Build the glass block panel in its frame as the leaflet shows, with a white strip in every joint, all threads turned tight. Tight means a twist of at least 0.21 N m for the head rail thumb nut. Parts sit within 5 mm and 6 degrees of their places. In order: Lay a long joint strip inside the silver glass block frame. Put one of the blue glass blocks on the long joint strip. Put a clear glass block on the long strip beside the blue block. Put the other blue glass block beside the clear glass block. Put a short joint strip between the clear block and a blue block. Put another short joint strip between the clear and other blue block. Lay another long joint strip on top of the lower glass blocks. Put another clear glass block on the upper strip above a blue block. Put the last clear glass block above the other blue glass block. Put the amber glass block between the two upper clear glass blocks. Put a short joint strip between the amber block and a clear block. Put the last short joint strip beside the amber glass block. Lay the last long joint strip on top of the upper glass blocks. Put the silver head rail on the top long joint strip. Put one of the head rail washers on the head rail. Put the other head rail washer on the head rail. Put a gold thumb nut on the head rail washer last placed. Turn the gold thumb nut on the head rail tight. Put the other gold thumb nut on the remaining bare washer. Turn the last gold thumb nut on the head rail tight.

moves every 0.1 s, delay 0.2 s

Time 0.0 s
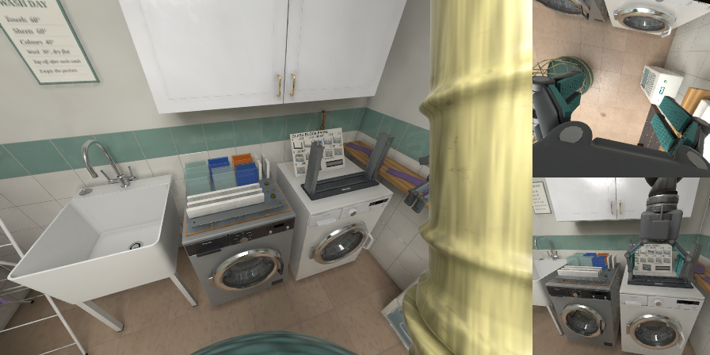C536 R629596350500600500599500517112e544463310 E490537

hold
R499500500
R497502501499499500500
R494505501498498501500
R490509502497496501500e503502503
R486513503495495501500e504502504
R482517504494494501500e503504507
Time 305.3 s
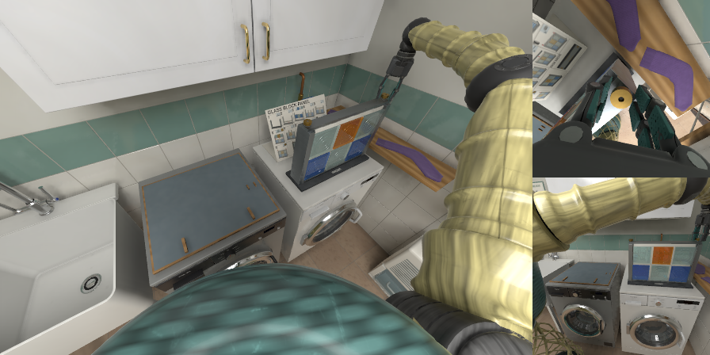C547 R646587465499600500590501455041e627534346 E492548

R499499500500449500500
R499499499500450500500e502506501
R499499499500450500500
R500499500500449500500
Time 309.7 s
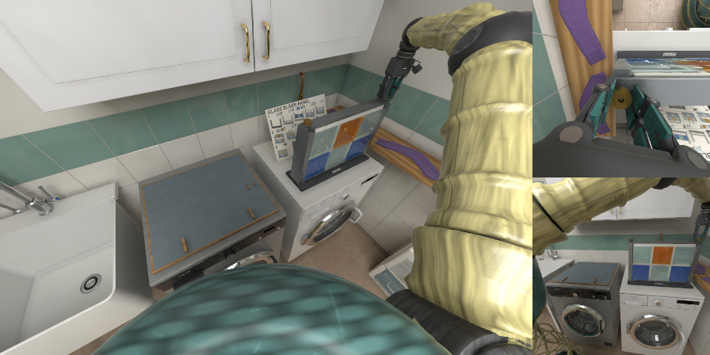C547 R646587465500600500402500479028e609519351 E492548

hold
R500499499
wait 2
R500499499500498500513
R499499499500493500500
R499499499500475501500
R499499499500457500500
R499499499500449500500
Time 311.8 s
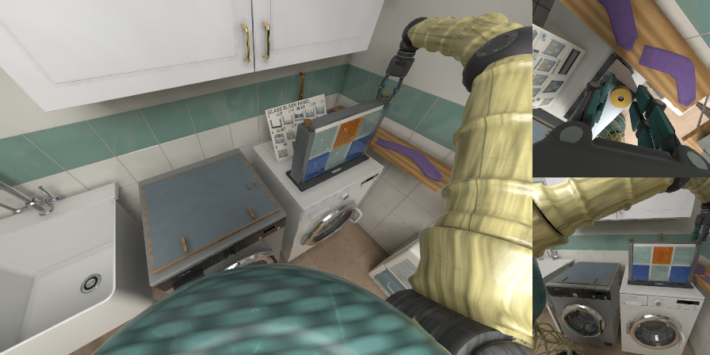C547 R646586465500600500590500457041e619525348 E492548

R499498499500446500500
R500499499501447500500
R499500500501447500500e508505498
R499499500500448500500
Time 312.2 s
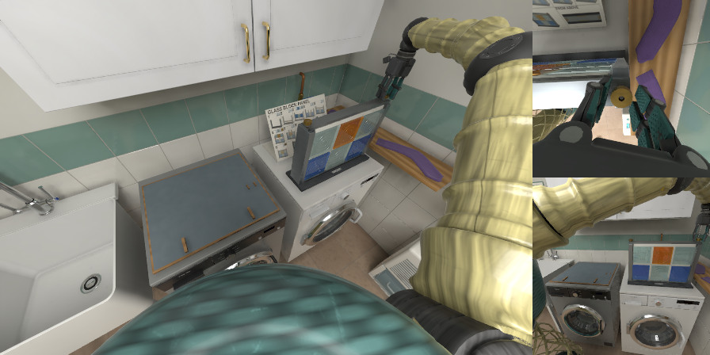C547 R646586465499600500593500536041e621526347 E492548

R499499500500449500500
R498499499500449500500
R499499499500450500500
R500499499500450500500
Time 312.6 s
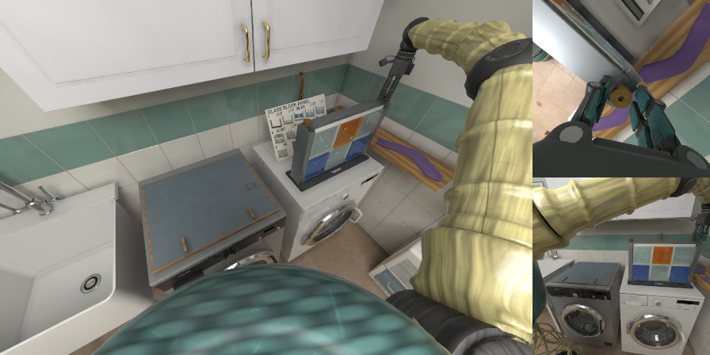C547 R646587465499600500540500592041e623528346 E492548

R499500499500450500500e506505498
R499499500501461500500
R499499500501478500479
R498499499500490500500
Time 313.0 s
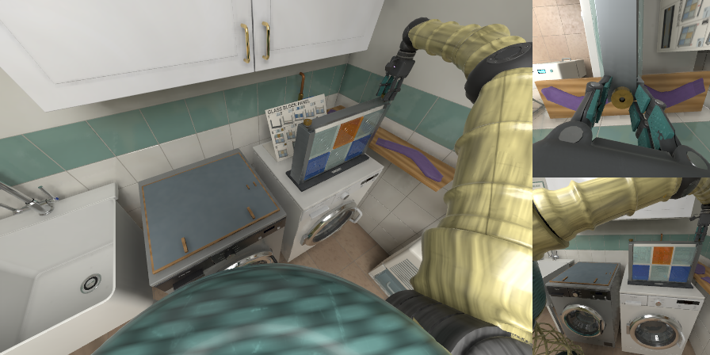C547 R646587465499600500476500597041e624530346 E492548

hold
R499499499500514500500e495495501
R500498499500536500500
R499498499500550499500
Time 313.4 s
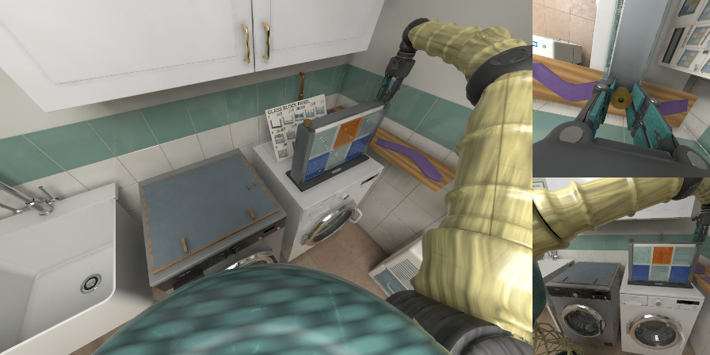C547 R646587465499600500458499591028e624529346 E492548

R499498499500553500500
R500498498499552500500
R500498498499553500500
R499498498499552500500
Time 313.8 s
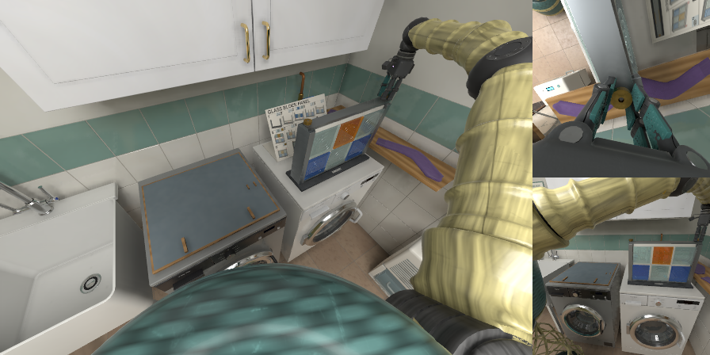C547 R646587465499600501528500596028e622526347 E492548

R499498498499553500500
R500498498499552500490e496498502
R500498498499552500500
R500498498499553500500
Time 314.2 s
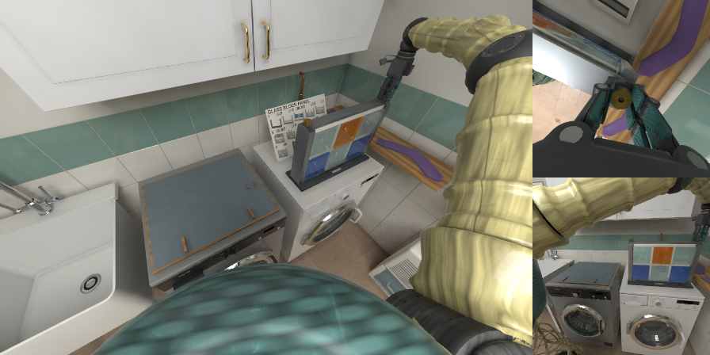C547 R646587465499600501588500548028e620524347 E492548

R499498498499553500500
R499498498499553500500
R500498498499552500500
R500498498500552500500e496498502
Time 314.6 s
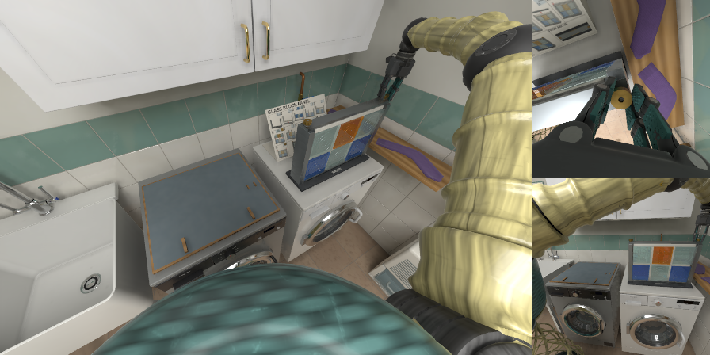C547 R646587465500600501598501481028e618523348 E492548

R500498498500553500500
R500498498500553500500
R500498498500552500500
R499498498500552500500
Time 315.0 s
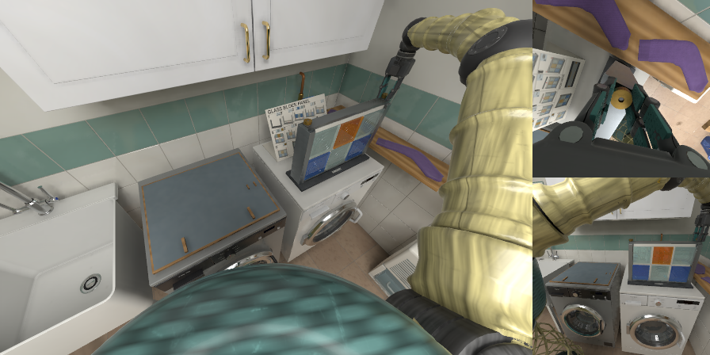C547 R646587465500600501547501412028e614521349 E492548

R499498498500553500500
R500498498500553500500e495498502
R500498498500553500500
R500498498500554500500
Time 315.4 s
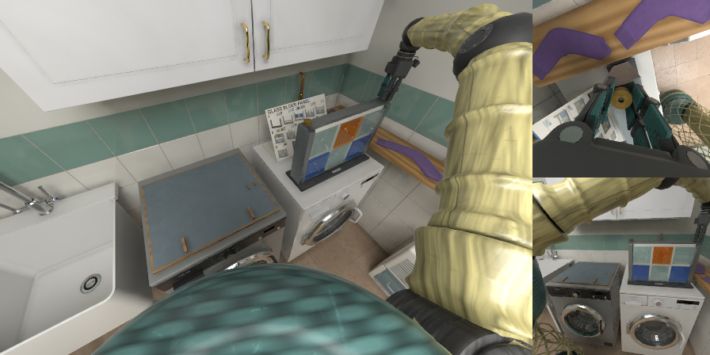C547 R646587465500600500471500404028e611519350 E492548

R500498498500554500500
R500498498500554500500
R500498498499538500500
R500498498499517500500
